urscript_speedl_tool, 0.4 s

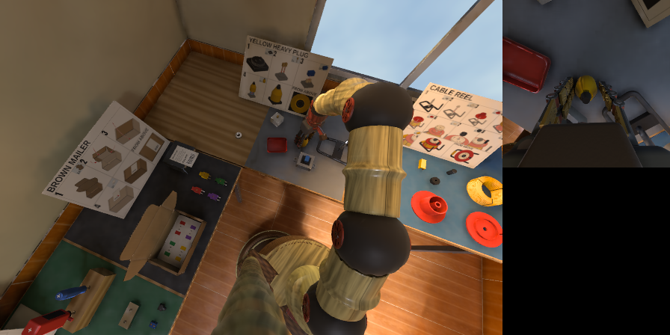R 267 911 493, 0 100 0, 88 0 47, 56. Base. Camera 1719, 0 93 36, 100 0 0

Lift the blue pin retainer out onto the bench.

speedl(in_tool([0.001, 0.001, -0.017, 0.00, 0.00, 0.00]), a=5)
rq_move(139)
set_base([0.000, 0.000, 0.000])
